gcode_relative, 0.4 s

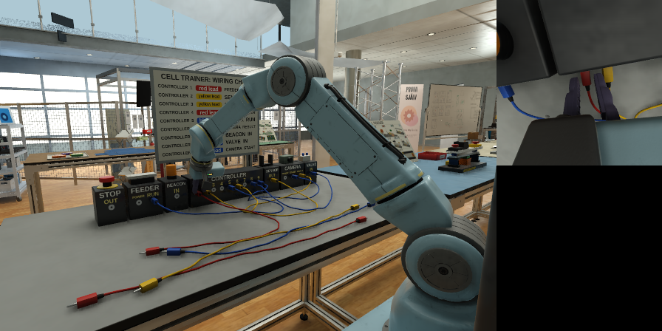R 707 151 69, 44 0 -90, 0 -100 0, 21. Base. Camera -112 507 293, 81 -56 -17, -57 -82 -1

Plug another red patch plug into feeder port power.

G91 G1 X-31.0 Y19.2 Z29.7 A0.3 B-0.2 C6.7 S24.7
